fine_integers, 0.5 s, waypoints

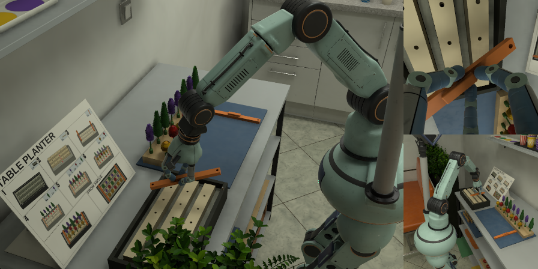R 474 336 134, 22 1 -98, 80 -57 17, 18, tips 0 -18 146, 13 7 146, -16 9 146. Base. Camera 80 1215 981, 28 -76 -59, -94 -34 0
47414,33584,13417,26901,14077,3101,1809,0,-1801,14622,1285,699,14603,-1601,928,14647,0,0,0

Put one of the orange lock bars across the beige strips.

47810,38723,14622,28225,9124,5520,362,-50,-1148,14323,1040,563,14479,-859,231,14238,39,40,5
